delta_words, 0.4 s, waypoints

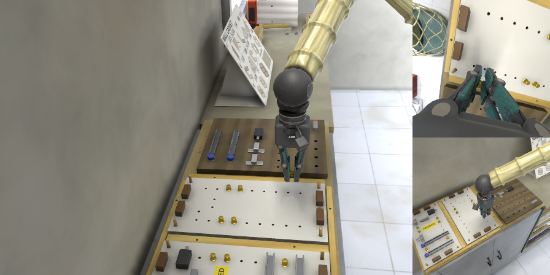R 158 677 923, 1 100 1, -98 0 19, 10. Base. Camera 777, -4 52 85, 100 9 0

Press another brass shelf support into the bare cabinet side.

R left 24 down 5 near 95 tipaway 0 close 10 B500500500
